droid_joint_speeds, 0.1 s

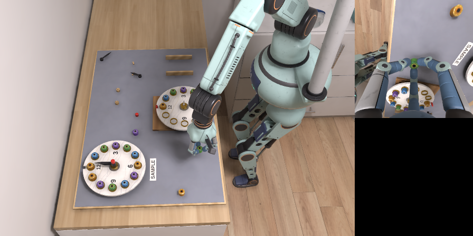R joints -47 39 94 -5 43 65, 360 403 94, 0 1 -100, 97 -25 0, 17, tips 0 -16 146, 15 9 146, -15 9 146. Torso joints 309. Base. Camera 469 1031 1126, -3 -59 -81, -100 4 0

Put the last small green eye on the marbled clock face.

[0.39, -0.19, 0.35, -0.02, -0.15, -0.01, 0.98, 0.000, 0.000, 0.000, 0.000, 0.000, 0.000, 0.000, 0.000, 0.000, 0.000, 0.000, 0.000, 0.00]
